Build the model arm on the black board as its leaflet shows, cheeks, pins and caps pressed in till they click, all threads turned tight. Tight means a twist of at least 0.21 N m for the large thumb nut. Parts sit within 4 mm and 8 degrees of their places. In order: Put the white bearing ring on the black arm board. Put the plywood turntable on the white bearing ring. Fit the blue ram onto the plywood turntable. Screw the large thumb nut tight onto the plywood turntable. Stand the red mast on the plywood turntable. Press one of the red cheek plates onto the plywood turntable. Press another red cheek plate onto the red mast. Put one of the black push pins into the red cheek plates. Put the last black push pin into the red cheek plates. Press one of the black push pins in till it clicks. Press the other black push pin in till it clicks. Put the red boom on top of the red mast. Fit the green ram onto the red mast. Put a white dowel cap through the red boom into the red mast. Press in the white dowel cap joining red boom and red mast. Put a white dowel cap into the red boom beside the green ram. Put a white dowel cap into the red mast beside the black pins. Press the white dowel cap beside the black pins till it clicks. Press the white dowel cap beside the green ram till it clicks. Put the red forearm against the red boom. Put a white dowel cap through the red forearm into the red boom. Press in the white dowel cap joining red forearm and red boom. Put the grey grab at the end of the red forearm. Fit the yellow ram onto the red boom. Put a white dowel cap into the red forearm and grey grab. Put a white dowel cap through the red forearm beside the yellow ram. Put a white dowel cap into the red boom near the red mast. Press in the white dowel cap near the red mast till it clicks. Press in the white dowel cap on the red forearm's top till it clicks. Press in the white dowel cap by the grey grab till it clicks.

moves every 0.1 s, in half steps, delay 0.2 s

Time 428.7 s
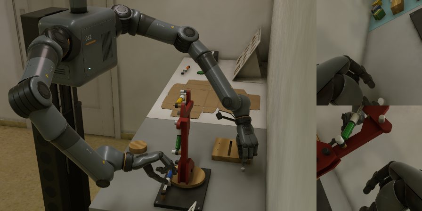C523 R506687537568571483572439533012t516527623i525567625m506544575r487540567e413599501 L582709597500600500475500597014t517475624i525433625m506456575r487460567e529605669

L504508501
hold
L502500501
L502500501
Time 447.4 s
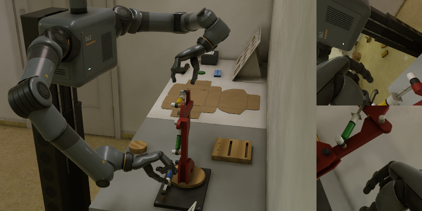C523 R506687538568571483572439533012t516527623i525567625m506544575r487540567e413599501 L524629612484587453599512489034t517488624i527419625m506456575r487459567e520594710

L508532528499502502500
L505514512500502500500
L501504504
hold
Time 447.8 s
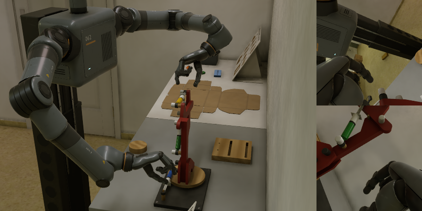C523 R506687537568571483572439533012t516527623i525567625m506544575r487540567e414599501 L527636622482585451598513486034t517488624i527419625m506456575r487459567e517594715

hold
hold
L495518490498498499500t500496500i500503500
L491534483497498497500t500494500i500505500
L492530485
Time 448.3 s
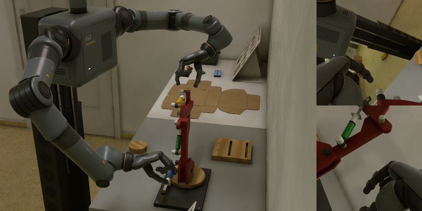C523 R506687537568571483572439533012t516527623i525567625m506544575r487540567e414599501 L527637622482585451598513486034t517488624i527419625m506456575r487459567e517595715

L495518488t500496500i500505500
L498510493t500497500i500505500
Lt500497500i500505500
Lt500497500i500505500
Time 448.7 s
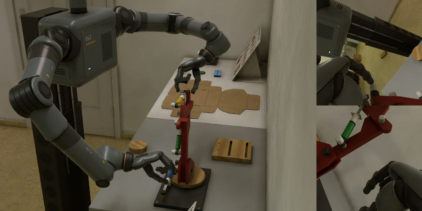C523 R506687537568571483572439533012t516527623i525567625m506544575r487540567e414599501 L525643619483585450598511486025t517482624i526425625m506456575r487459567e517598713

Lt500496500i500505500
Lt500501500i500501500
Lt500493499i499507499m500500499r500500499
Lt501483496i499516495m500500497r500500497
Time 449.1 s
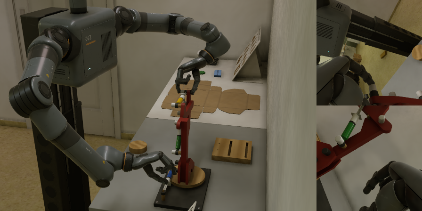C523 R506687537568571483572439533012t516527623i525567625m506544575r487540567e414599501 L525643619483585450598511486021t517481624i526429625m506456575r487459567e517598713

Lt502473493i498525491
Lt503472492i498526490m500500497r500500497
Lt505471491i498526490m500500497r500500497
Li498526490m500500497r500500497
Lt505472492i498527490m500500497r500500497
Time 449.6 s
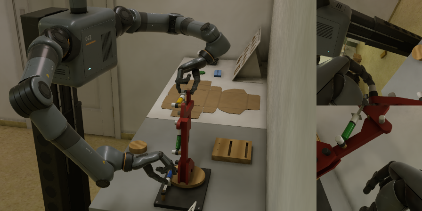C523 R506687537568571483572439533012t516527623i525567625m506544575r487540567e414599501 L525643619483585450598511486017t515477623i525432624m506456572r487459563e517598713

Lm500500497r500500497
Lm500500497
Lt505475492i498524491r500500498
Lt502488498i499511497m500500499r500499500
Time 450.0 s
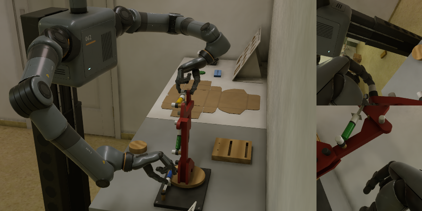C523 R506687537568571483572439533012t516527623i525567625m506544575r487540567e414599501 L525643619483585450598511487017t515477623i525432625m506456567r487459559e517598713

Lt500501500i500499500m500500502r500500501
Lt500501500
Lt500502500i500499500
Lt500502500i500499500
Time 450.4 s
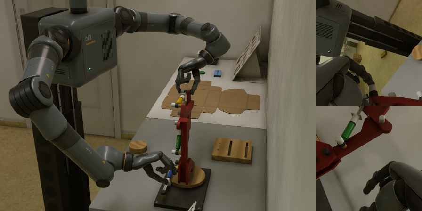C523 R506687537568571483572439533012t516527623i525567625m506544575r487540567e414599501 L525643619483585450598511486019t515479623i526430625m506456567r487459559e517598713

Lt500503500i500497500
Lt501509500i501490500m500500503r500500503
Lt502508500i501491500m500500505r500501505
Lt501505500i500495500m500500505r500500505
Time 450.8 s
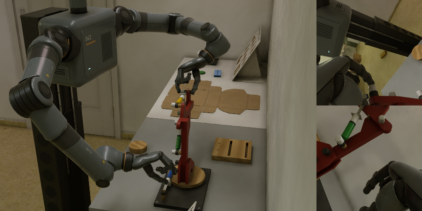C523 R506687537568571483572439533012t516527623i525567625m506544575r487540567e414599501 L525643619483585450598511486026t515483623i526425625m506456569r487459560e517598713

Lt501501500i500499500r500500504
Lm500500502
hold
hold
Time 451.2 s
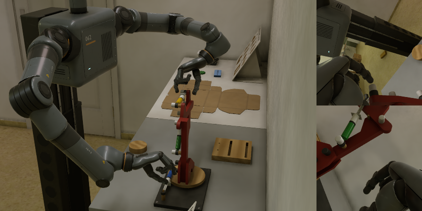C523 R506687537568571483572439533012t516527623i525567625m506544575r487540567e414599501 L525643619483585450598511486033t517488623i527420625m506456574r487460566e517598713

L503482511t500501500i500499500
L507460525499498502500t500502500i500498500
L507442531499488510500
L507428531499476518500e476458537
L505416525499464529500i500499500e474448538
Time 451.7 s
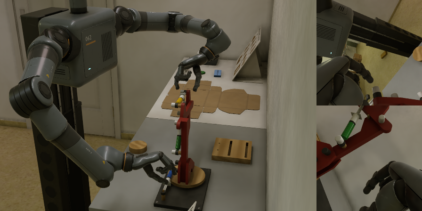C523 R506687537568571483572439533012t516527623i525567625m506544575r487540567e414599501 L526637622483584449598513488034t517489623i527419625m506456575r487460566e515594717

L501406517500456540500e470452537
L504402514499454544500e466474536
L510404516501454544500e462498534
L516416517503454545500e465534531
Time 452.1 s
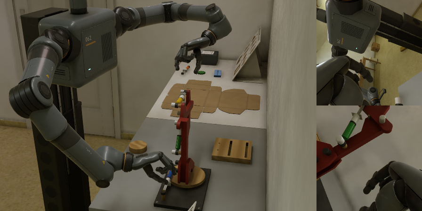C523 R506687537568571483572439533012t516527623i525567625m506544575r487540567e414599501 L527617627479580444592536517036t517490623i527418625m506456575r487460566e508584725

L523430520502454547500e468558524
L529452521500454546500e463554524
L533474523502454547500e459552523
L531496520502456549500e459560519
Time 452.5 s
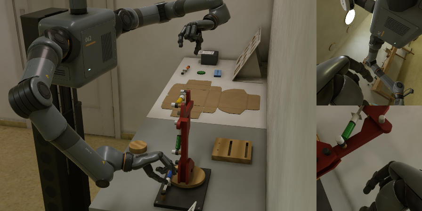C523 R506687537568571483572439533012t516527623i525567625m506544575r487540567e414599501 L531600631475573437564562546036t517490623i527418625m506456575r487460566e500592732

L532514518500456546500e453564517
L530536520502456547500e446574513
L528554519502458549500e439580506
L522572515500460548500e433580500
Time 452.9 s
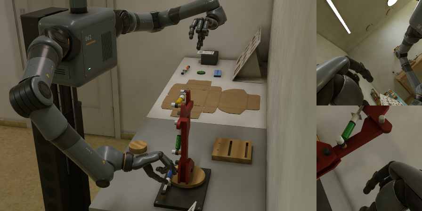C523 R506687537568571483572439533012t516527623i525567625m506544575r487540567e414599501 L538599635473566430526575561036t517490623i527418625m506456575r487460566e493602735

L515586513500460548500e426576496
L508598509501460551500e421570492
L503608505501462551500
L496614501501466551500
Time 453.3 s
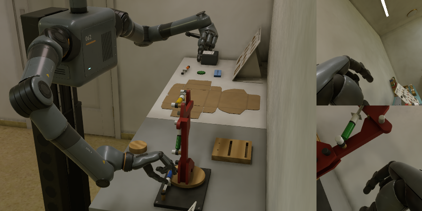C523 R506687537568571483572439533012t516527623i525567625m506544575r487540567e414599501 L543617639473554420470574560036t517490623i527418625m506456575r487460566e474623734

L488622498501468552500
L481624494498470554500e452502506
L474622490498472554500e463498505
L467620484500474554500e474500502
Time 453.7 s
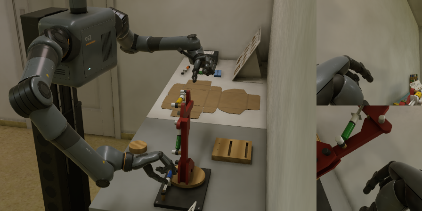C523 R506687537568571483572439533012t516527623i525567625m506544575r487540567e414599501 L542639639474545414434556549036t517490623i527418625m506456575r487460566e463626735

L463616478500476554500e485500502
L461606471501478557500
L462590467501480557500
R500500500 L470564470500486548500
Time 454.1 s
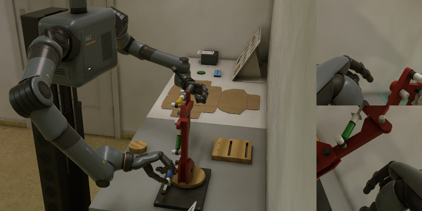C523 R506687537568571483572439533012t516527623i525567625m506544575r487540567e414599501 L535665635476533409408523533036t517490623i527418625m506456575r487460566e457627735

L478540476501490536500
L488522486502494520500
L495508494502498507500
L498502499501500502500
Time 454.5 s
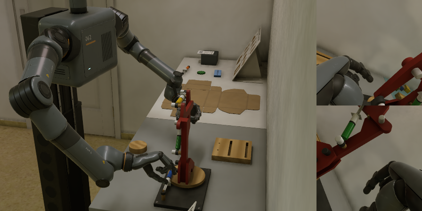C523 R506687537568571483572439533012t516527623i525567625m506544575r487540567e414599501 L527680628476523406403487521036t517490623i527418625m506456575r487460566e463625736

hold
hold
L495504482t500497500i500503500
L492508464500502500500t500495500i499505500
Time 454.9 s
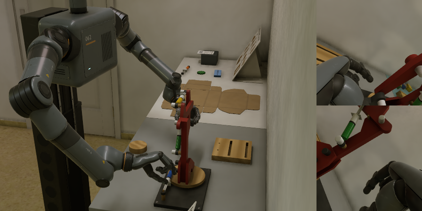C523 R506687537568571483572439533012t516527623i525567625m506544575r487540567e414599501 L527681627476523406403484520036t517490623i527418625m506456575r487460566e465624736

L494506467
L494506477t500496500i499505500
Lt500497500i499505500
Lt500497500i499505500
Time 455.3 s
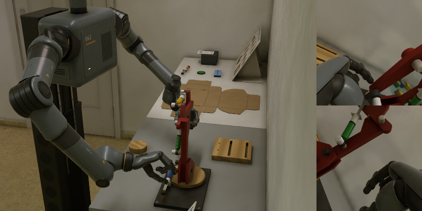C523 R506687537568571483572439533012t516527623i525567625m506544575r487540567e414599501 L525683621475523406404483521030t517485623i526422625m506456575r487460566e468626734

Lt500496500i499505500
L500500500t500496500i500505500
Lt500496500i499505500
Li500504499
